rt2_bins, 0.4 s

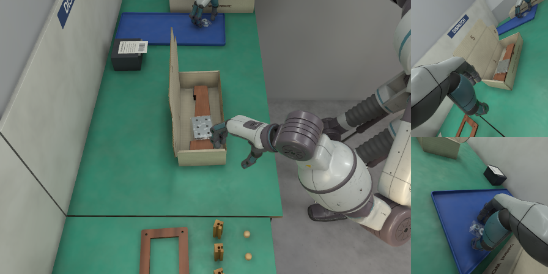R 678 -485 825, 0 -1 -100, 80 60 0, 58, tips 21 19 153, 30 97 155, 6 97 154. L 601 370 1006, 25 0 -97, -71 68 -18, 69, tips 21 -13 153, 30 -103 155, 6 -103 154. Base. Camera 673 900 1790, 0 -59 -80, -100 0 0

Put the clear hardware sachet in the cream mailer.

0 128 128 128 128 128 128 156 128 133 128 128 123 128 128 123 128 128 128 128 128 128 128 107 128 128 128 128 128 128 128 128 128 128 128 128
